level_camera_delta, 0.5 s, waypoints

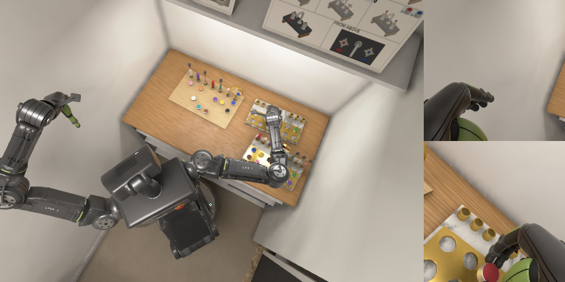R 320 1221 561, 1 100 0, 37 0 93, 23, tips 15 27 124, 24 64 125, 6 65 125, -10 42 56, -22 42 51. L -522 769 376, 0 100 0, 47 0 -88, 96, tips 15 12 123, 21 -106 124, 4 -106 125, -13 -107 122, -28 -104 102. Base. Camera 1304, 0 95 32, 100 0 0

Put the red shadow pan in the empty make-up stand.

R581524483500505501485t501511497i499493498m500496499r500500500l501499500 L500500500 B500500500
